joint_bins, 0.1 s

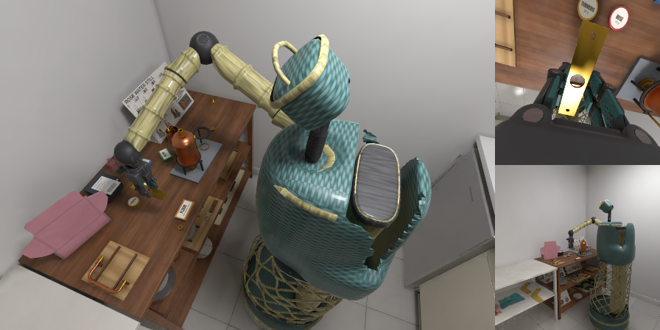R joints 115 17 61 105 -71 -65 -100, 664 79 187, 0 0 -100, -3 -100 0, 36. Torso joints 669. Base. Camera 52 490 1091, 23 -58 -78, -94 -35 -1

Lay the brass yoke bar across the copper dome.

132 136 128 133 130 125 124 0 128 128 128 128
